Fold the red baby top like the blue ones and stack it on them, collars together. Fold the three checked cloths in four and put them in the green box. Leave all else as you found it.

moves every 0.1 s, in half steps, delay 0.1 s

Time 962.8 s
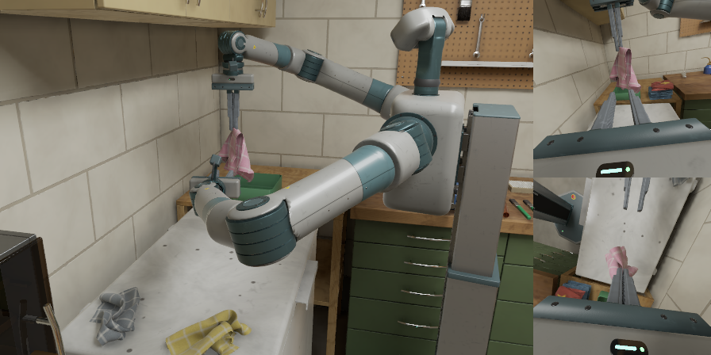C518 R474572602500600500400500507002e540524654 L470597563506507600600500494030e501577420

hold
hold
hold
hold
L507500507500498500500
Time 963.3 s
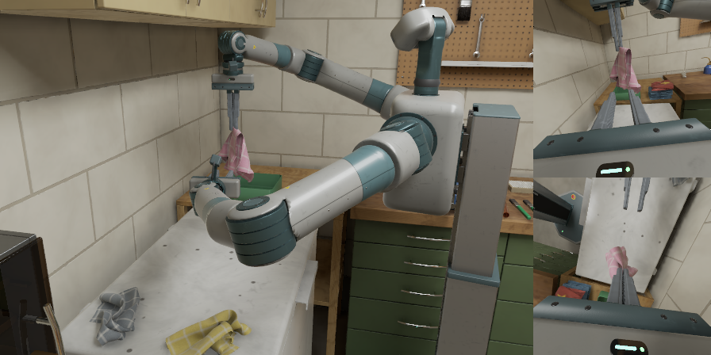C518 R474572602500600500400500507002e540524654 L470597563506507600600500494030e501577420

L514502512502496500500
L521506519502494502500
L526510524504492501500
L529512532504488501500
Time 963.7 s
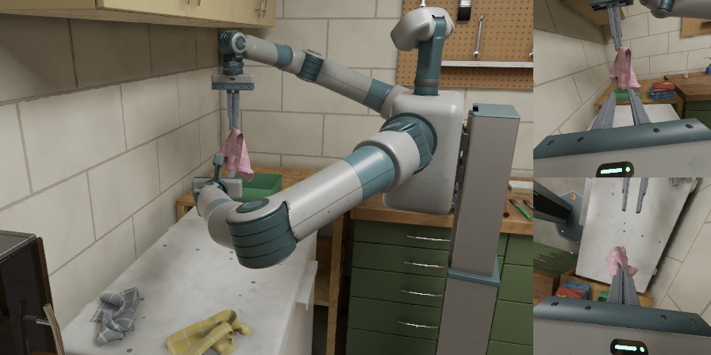C518 R474572602500600500400500507002e540524654 L471598564504506600600500496030e501579420

L530514536506486499500
L526512538506486499500
L524510539506486499500
L521508541504486501500
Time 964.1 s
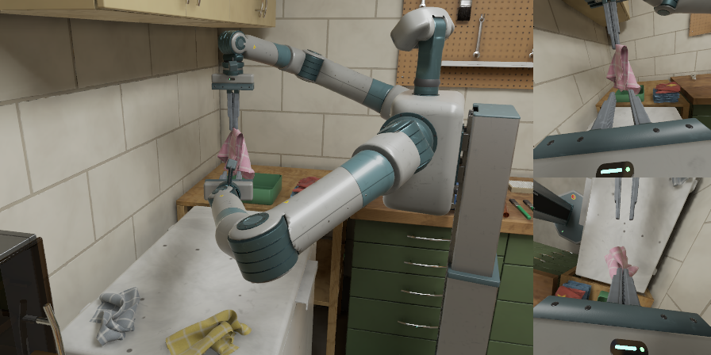C518 R474572602500600500400500507002e540524654 L476600570497503600600500503030e501587422

L516506540504486501500
L512502541504488501500
L509500541
L507498543502494500500
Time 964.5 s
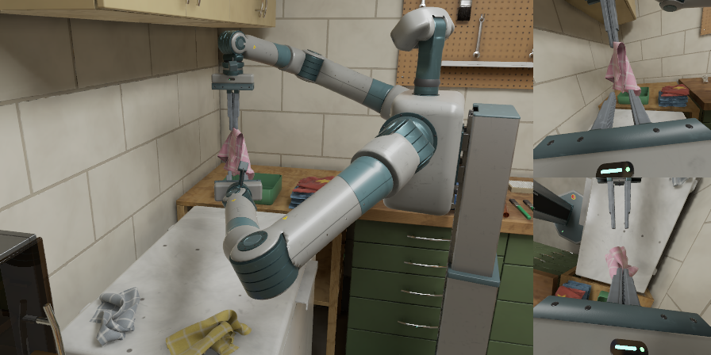C518 R474572602500600500400500507002e540524654 L478602577489501599599500510030e502597426

L503500544
L503500544
L499500543
L499498543
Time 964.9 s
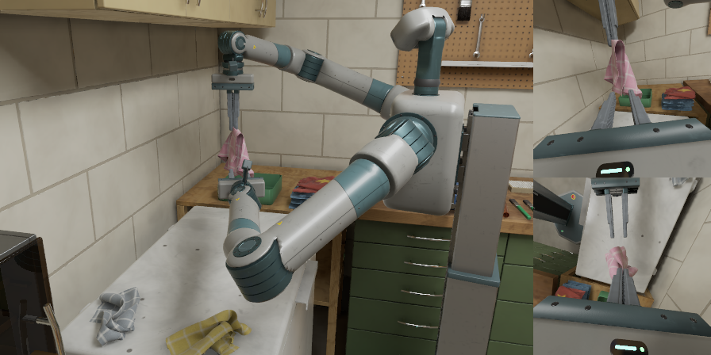C518 R474572602500600500400500507002e540524654 L479602584487500599599500513030e499602433

L497498543
L494498541500498500500
L492498540
L493498533
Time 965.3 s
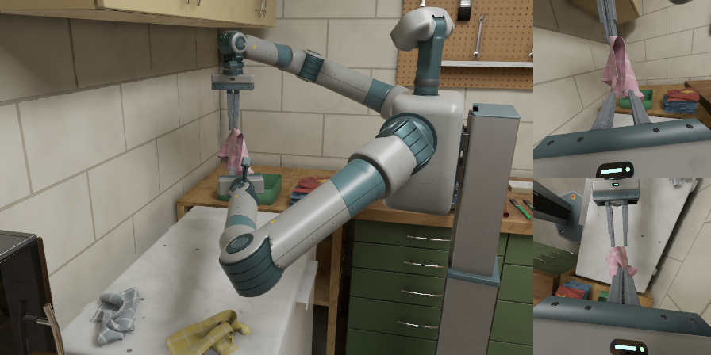C518 R474572602500600500400500507002e540524654 L478602591487500599599500513030e495604440

L494498525e488508528
L496498515e493506517
Le498506511
hold
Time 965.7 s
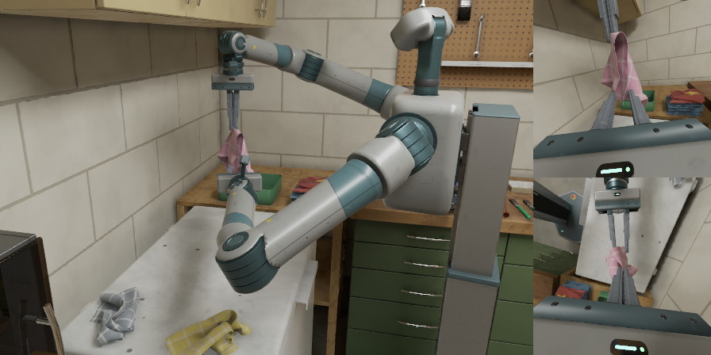C518 R474572603500600500400500507002e540524654 L476602596486500599599500514030e493605444

hold
hold
hold
hold
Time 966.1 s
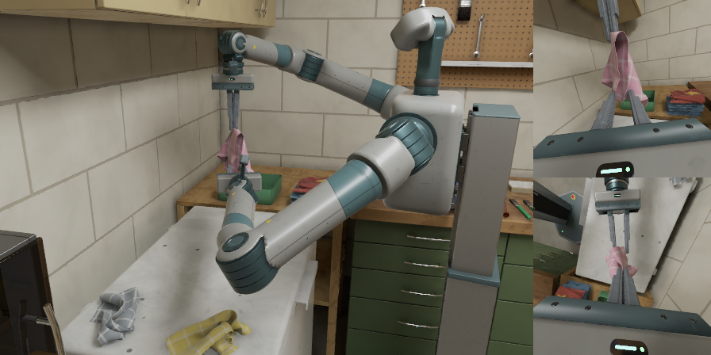C518 R474572602500600500400500507002e540524654 L476602596486500599599500514030e493605445

hold
hold
L504498501500500500491
L505500503500500500480
hold
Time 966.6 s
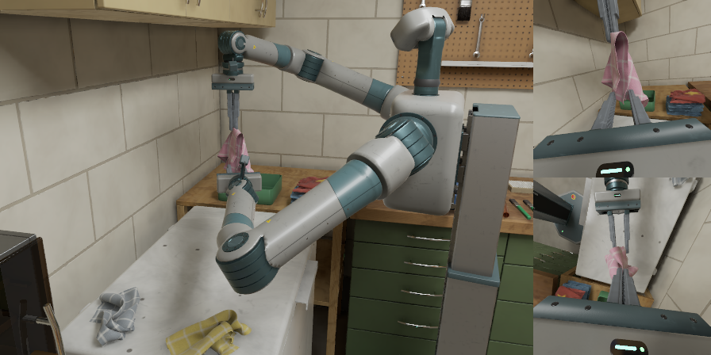C518 R474572602500600500400500507002e540524654 L476602596486500599599500514026e493605445

L503500504
hold
L502500502498500502495
L502500502498500502495
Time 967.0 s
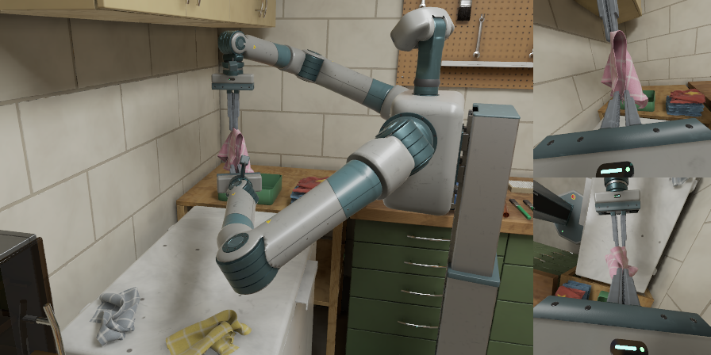C518 R474572602500600500400500507002e540524654 L476602596486500599599500514010e493606445

hold
L502498502500500500500
hold
hold
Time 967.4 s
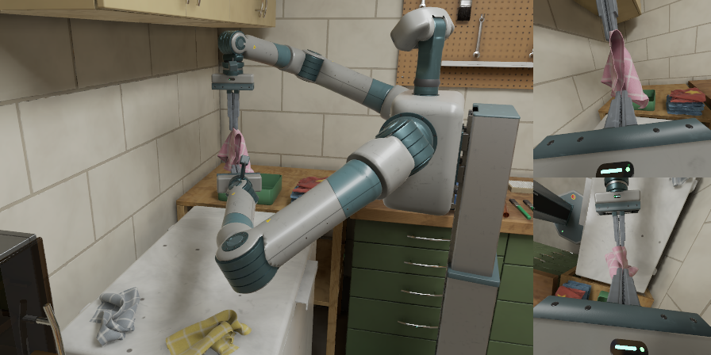C518 R474572602500600500400500507002e540524654 L476603596486500599599500514002e493605445

hold
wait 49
R505502505498500500500 L504496499500502500500
R506506511496500501500 L504492497498506500500
R507512519492500501500 L503488495498514500500
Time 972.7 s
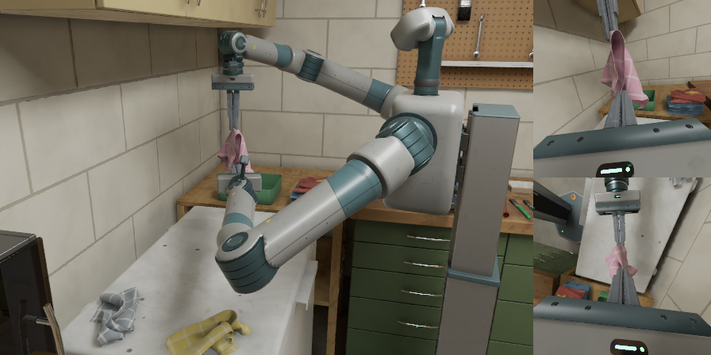C518 R474572603500600500400500507002e540524654 L476603596486500599599500514002e493605445

R508516523490502504500 L501484496496518501500
R508520527488502504500 L501478494496522501500
R509520529486504502500 L501476492496524501500
R510518527486502502500 L500474488496526501500
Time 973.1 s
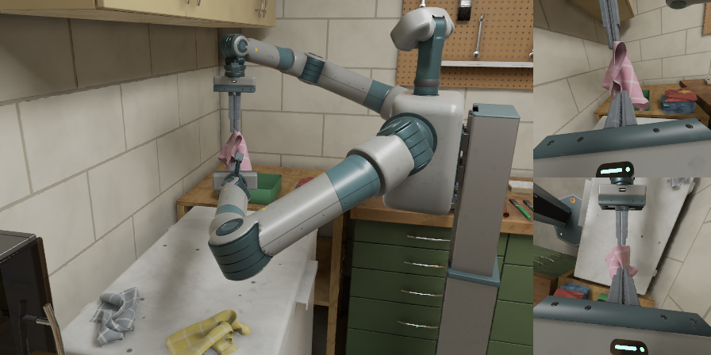C518 R475575606498600495400499508002e543527660 L476600595495501600600500505002e489596444

R510514525486504502500 L502474488496526499500
R509510521486502504500 L502474488494526499500
R509504517486504504510 L502476489492526501500
R510502515488504502500 L502476489490524502500
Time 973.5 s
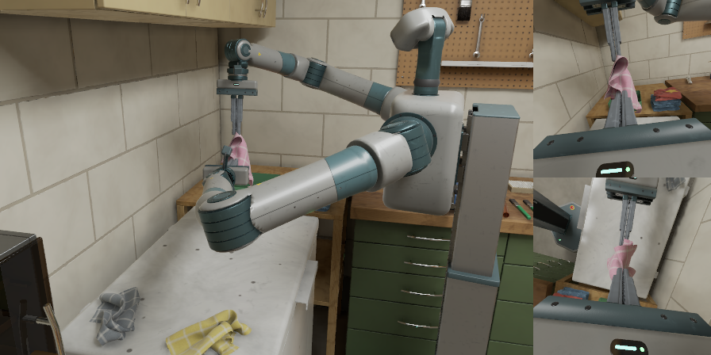C518 R476578610497599487400498509002e546532667 L475596593510503599599500490002e485581444

R510500513488504502518 L502476489490522504500
R512498510490504502500 L502474489488520504500
R512498510488504502504 L500474488486520504500
R516498512486508504500 L500470486485516504500
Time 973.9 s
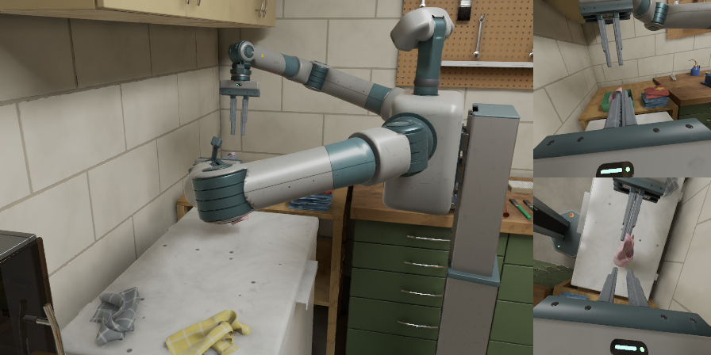C518 R477579612495598480401497512022e549535671 L475593591523509597597500477002e482569446

R519500519483512505503 L499470482483514505500
R526500526479514507500 L499464480481510507500e498416511
R534498535475516510500 L498460476481510507500e503412506
R541500540473518510500 L498456474481508507500e505412507
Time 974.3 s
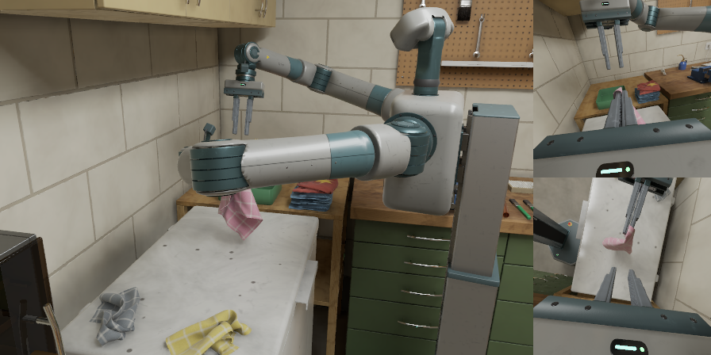C518 R480579615491596472402496518029e555538678 L474588588531518593595500468002e481556447

R545500542473518510505 L495456470479508507500
R547502539473518510500 L493456471479508507500
R546502533473518510500 L491456469479508507500
R542504524473518510500 L491458469479508507500
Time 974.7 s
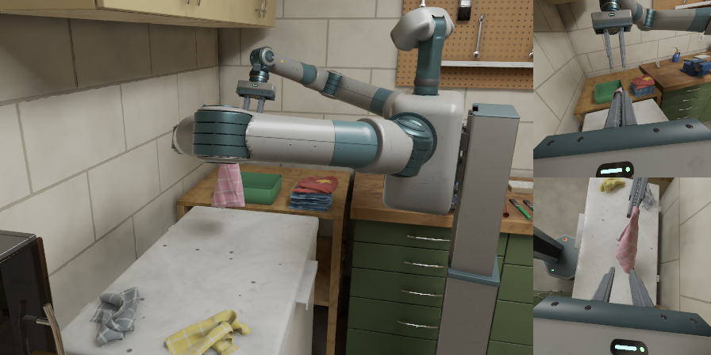C518 R486579621481589459405493529034e569545690 L473581584534530589593500464002e483541447

R539506514473518510500 L491460471479508509500
R537510506472516513500 L494462473481510509500
R536516500468516515504e589550541 L494464475481510509500
R536526496468516517500e591556538 L494464475481510511500
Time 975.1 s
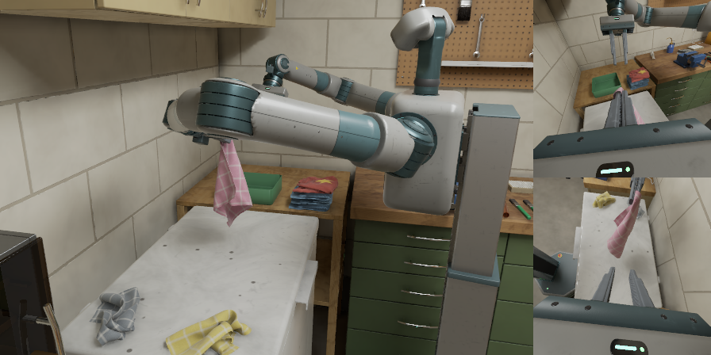C518 R493580625471581449409492540034e583553699 L471574579537542583592500460002e485530448

R536532494468516517500 L494464475481510511500
R534538495469516519500 L494464475481510511500
R533542493467516519500 L494466475481510509500
R531546493466516517500 L492468475481510509500e509452531
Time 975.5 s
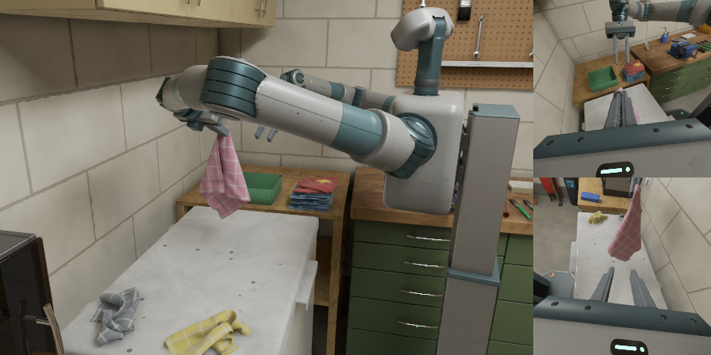C518 R498585624458567439414491550038e599562705 L470568574538552576589501454002e487521450

R529546491468516517500 L494468477481510509500
R525542492468516517503 L495472479481510511500
R521540491469516519500 L495476481481510511500e501472530
R517536489470512517500 L495478483483510511500e496482529
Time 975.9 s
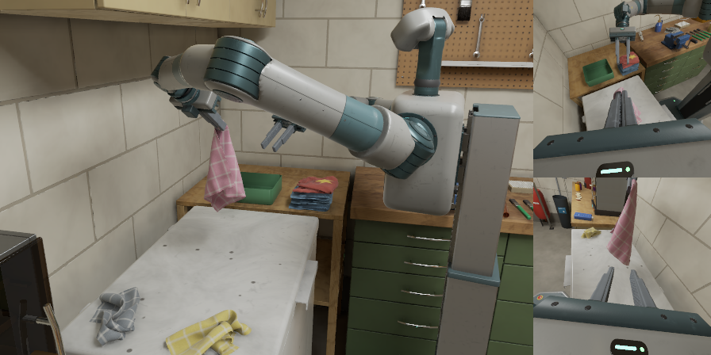C518 R503593623445549432420493560038e615572707 L468563571539562567586500449002e489514454

R514532488474510516500 L495482483485510508500e494490525
R512528484478506514500 L496484485487508508500e496488525
R509526478478504514500 L496484485489508508500
R508526474480504513500 L498484486489508508500
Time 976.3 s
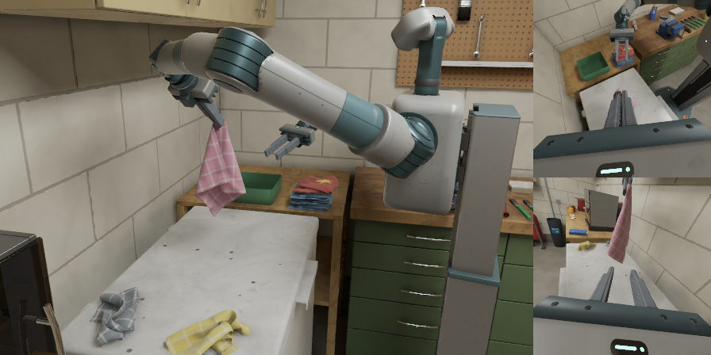C518 R505599621437532430425496566041e624580707 L467560568539570559583500445002e489511457

R507524470480504513500 L498486488489510508500
R505522469482504513500 L498488490489510508500
R503518469481504511500 L499492492491508507500
R502514473485504508500 L499494494493506505500
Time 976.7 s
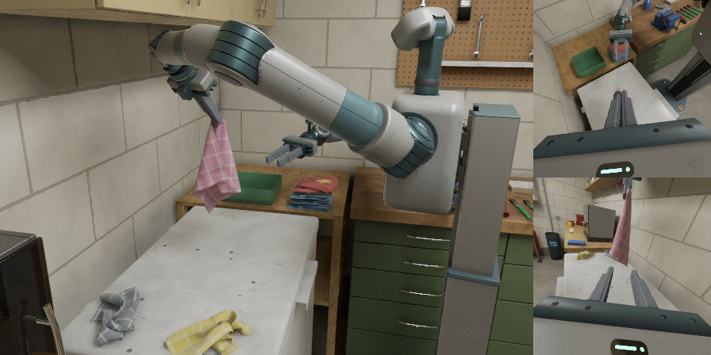C518 R506604617433519428427498568041e627589704 L467558566539576552580500440002e490508461

R501510480489502506500 L501496494494504503500
L501498496496502503500
R501502494496500503500 L501498496
hold
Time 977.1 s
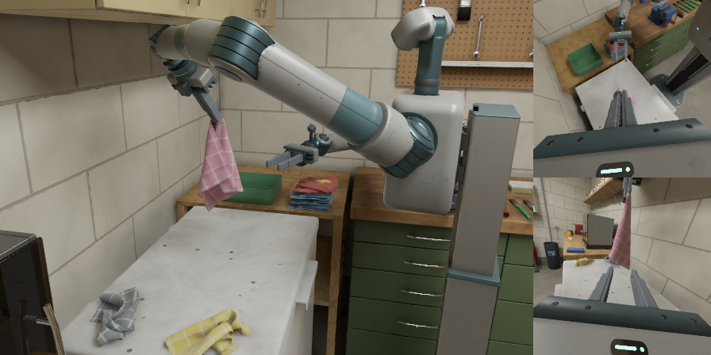C518 R506606614432511428428500569041e628597702 L466557566539578549578500438002e490506463

hold
hold
hold
hold
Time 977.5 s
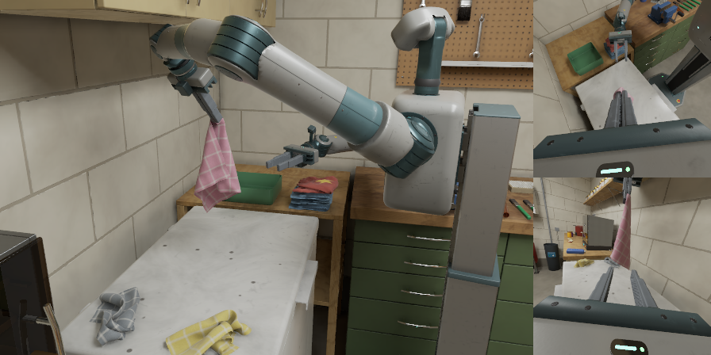C518 R506606614431510428428500569041e628598701 L466557565538579548578500438002e490506463

R501496496
R501496494 L501498496
hold
hold
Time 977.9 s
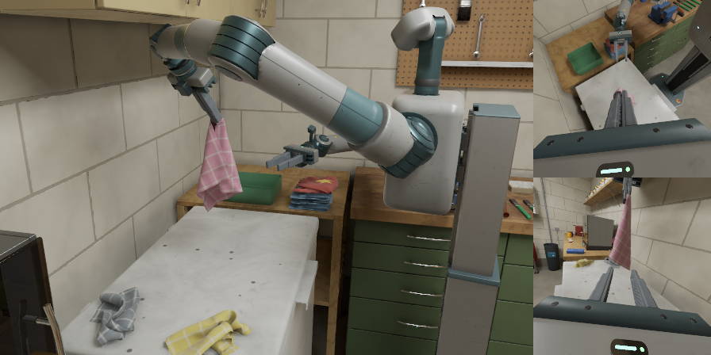C518 R506606613431510428428500569041e628598701 L466557565538579548578500438002e490506463

hold
hold
hold
hold
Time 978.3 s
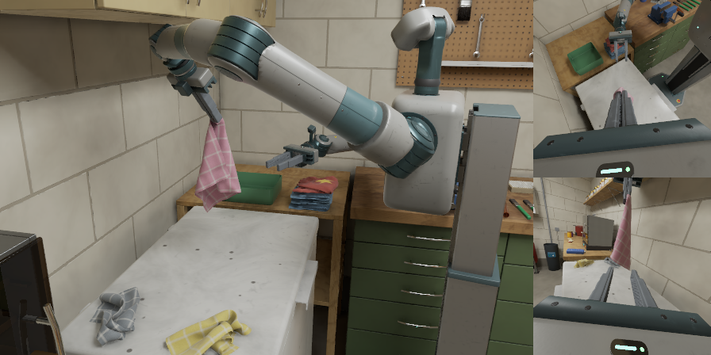C518 R506606613431510428428500569041e628598701 L466557565538579548578500438002e490506463

hold
hold
hold
hold
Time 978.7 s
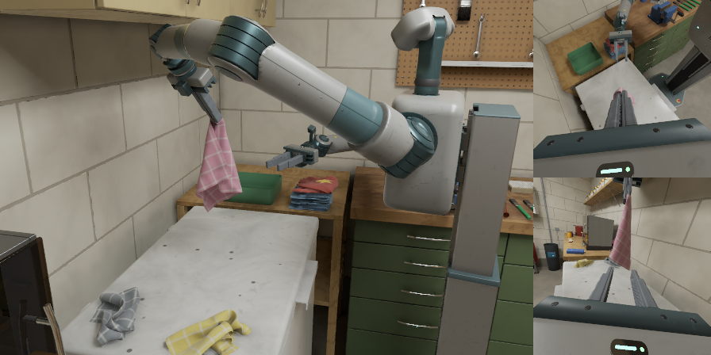C518 R506606613431510428428500569041e628598701 L466557565538579548578500438002e490506463

hold
hold
hold
hold
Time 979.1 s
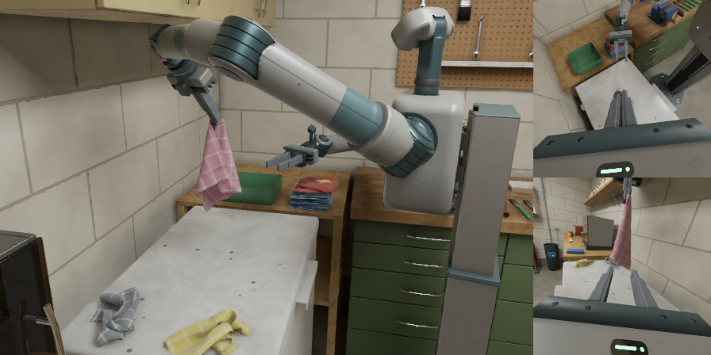C518 R506606613431510428428500569041e628598701 L466557565538579548578500438002e490506463

hold
hold
hold
hold
hold
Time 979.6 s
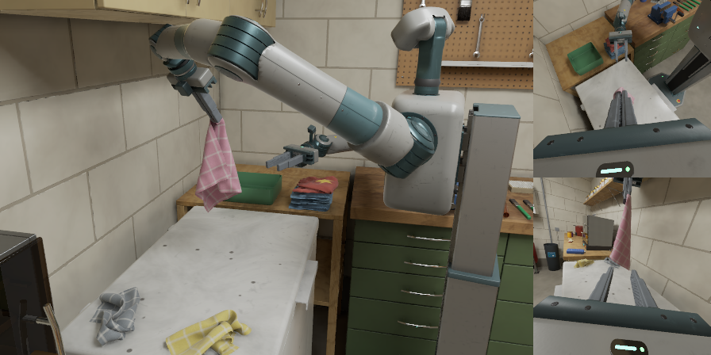C518 R506606613431510428428500569041e628598701 L466557565538579548578500438002e490506463

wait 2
R499498494 L504498499500498500500
R496498490 L506500499500494500500
R496496485500500502500 L509500503500486500500
R493494481498502502497 L509500503500482500500
R492494475 L511500506500476500500
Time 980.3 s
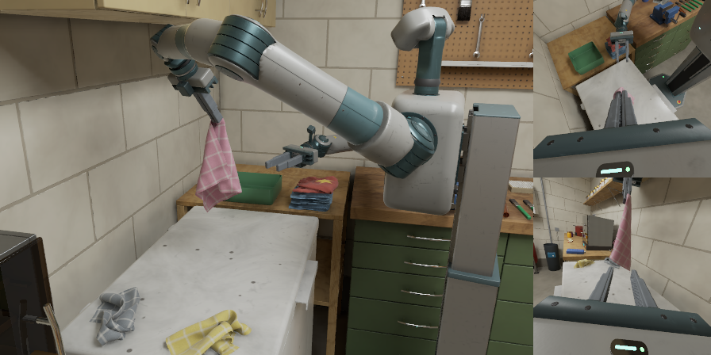C518 R505606612431510428428500569041e626598701 L466558566537579549580500440002e491505462

R490494473496502503500 L511502506500474500500e508504474
R489494471 L511502508500472500500
R487494472498502502500 L509500507500472500500
R487494472498502502500 L509500509500472500500
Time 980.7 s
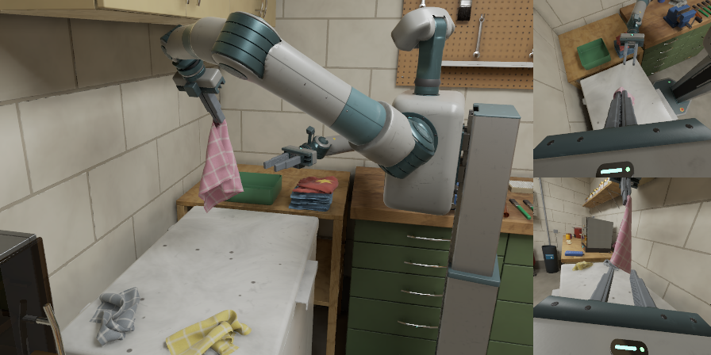C518 R504605608431508428428500570038e623598701 L468558567529579554588500453002e493505457

R489494471499502504497 L511500508500472500500e513492482
R490494473496500503500 L513502508502472500500e513494482
R490494473496500503497 L513500506502472500500e511496482
R487494472496502503500 L511500506500472500500e512492486
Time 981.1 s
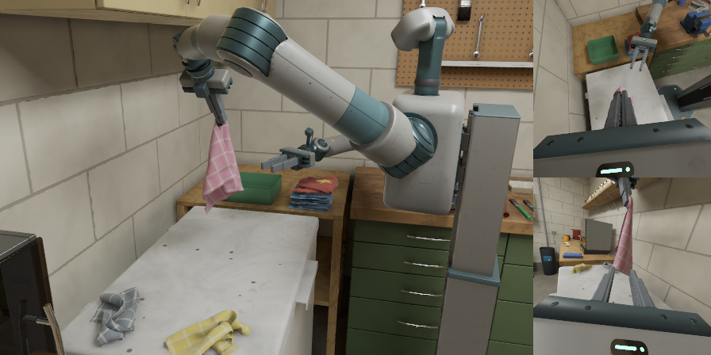C518 R501605604430506429429500570035e617596702 L469559569520579558595500468002e496503454

R489494469 L511500508500472500500e511490490
R487494472498502502500 L511502508500472500500e513486494
R489494471498500502500 L511502508500472500500e513488494
R489494471498500502500 L511502506500472500500e509490494
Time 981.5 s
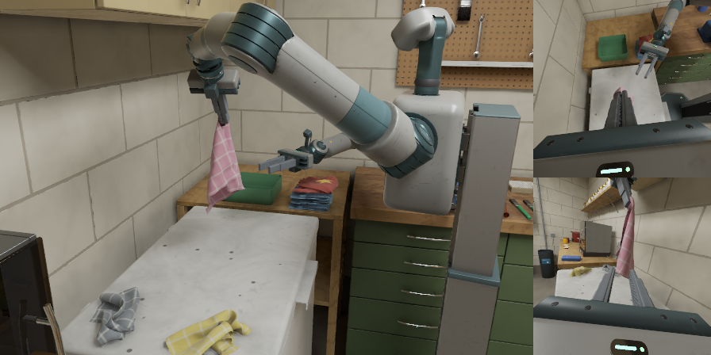C518 R499604599429504430430500571034e610592702 L471559570510579561599499484002e498501451

R490494473498502502497 L511500508500472502500e506494497
R490494473498502502500 L511500506500474502500e506492499
R490496475498502502500 L511500506500476500500e507490503
R493496481 L509500505500482500500e505490505
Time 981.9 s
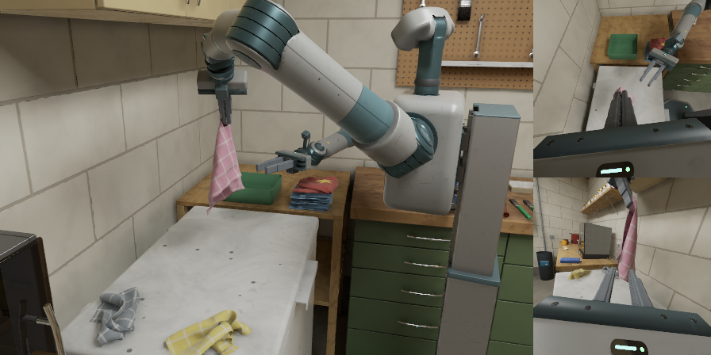C518 R497603595429502430430500571031e604590702 L472560572500579561600500500002e500499450

R496496486498500502500 L507498505500486500500e503494506
R498498490
L504498501
hold
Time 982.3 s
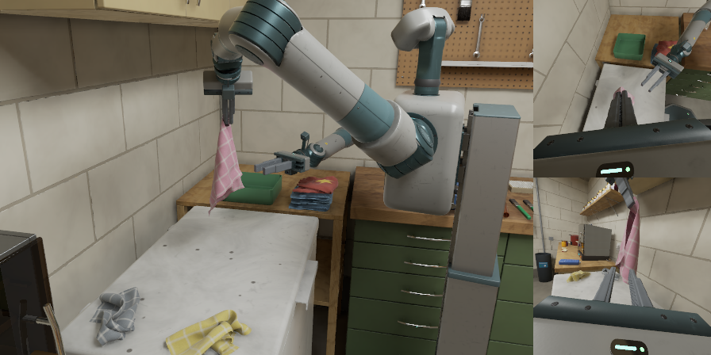C518 R495603592428500430430500572031e601590701 L473560573494579561600500510002e501498450

hold
hold
R499496496500498500500
R497496494500494500500
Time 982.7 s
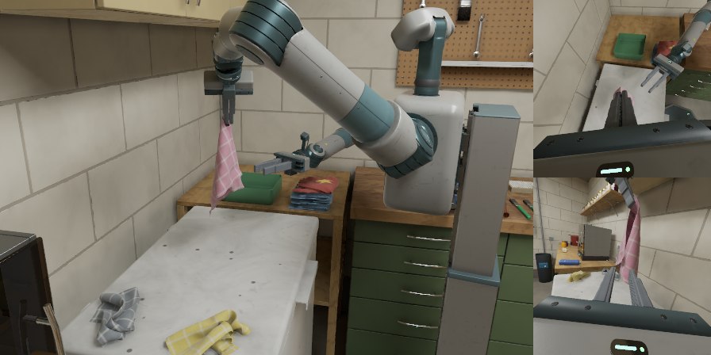C518 R495603592429500430430500571031e600590701 L473560573494579561600500510002e502498450

R492496489500490500500
R490498487500486500497
R485500484500484500500
R486500486500482500500e506618446
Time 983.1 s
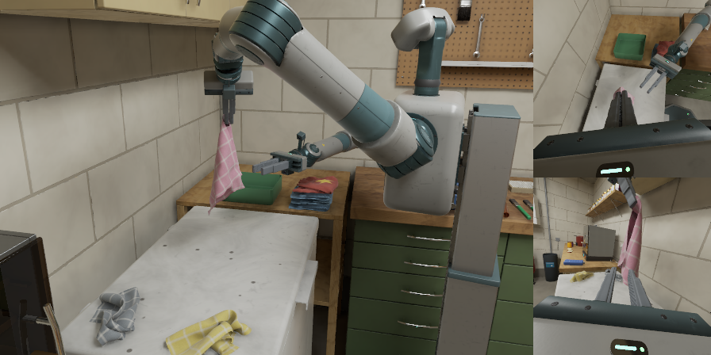C518 R494603590433500426426500567028e601596699 L473560573494579561600500510002e502498450

R484500486500482500500e495606444
R484500486500480502500e484584448
R485500482500480502500e471558456
R485498480500480502500e464542461
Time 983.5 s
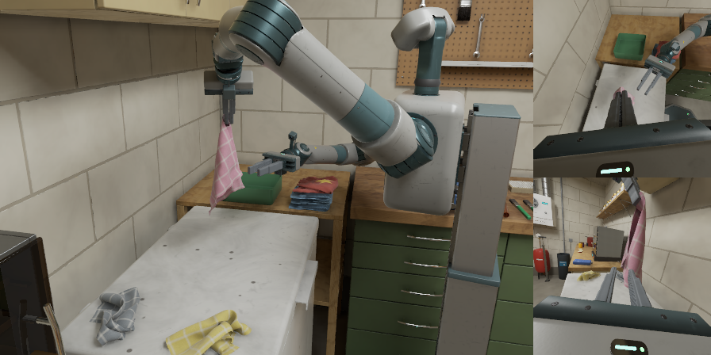C518 R491603588442501419419500558028e600613691 L473560573494579561600500510002e501497450

R486498478500480500500
R487496480500480500500
R488496478500482500500
R488496478500486500500
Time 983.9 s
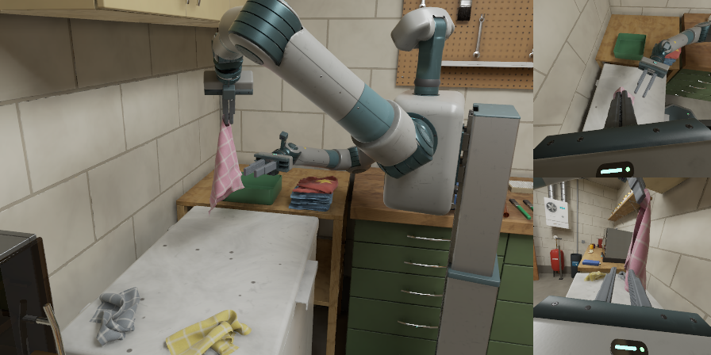C518 R488603585452500412412500548028e594619685 L473560573494579561600500510002e501497450

R488498476
R488498476500496500500
R488498474500496500500
R488498474
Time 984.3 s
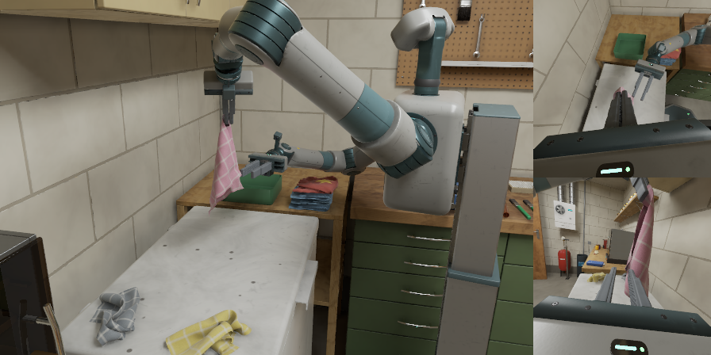C518 R485603581457500410410500543028e589620681 L473560573494579561600500510002e502497450

R489498471
R489498471500498500500
R491498471
R492498473500498500500
